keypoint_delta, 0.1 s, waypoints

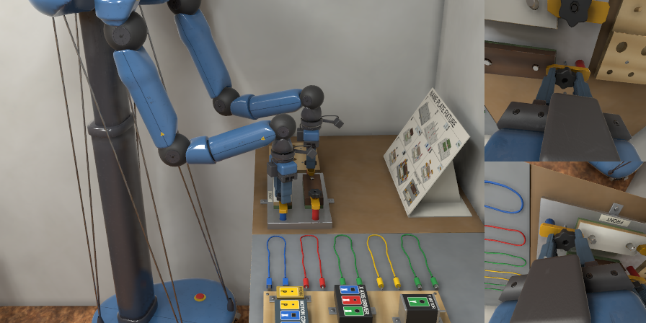R 92 883 1572, -1 100 0, -37 0 93, 35. L 196 871 1772, 0 100 0, 10 0 99, 35. Base. Camera 964, -1 44 90, 100 3 0

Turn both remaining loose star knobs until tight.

R499497499497501489504501513 L500499500508499508491499490 B500500500
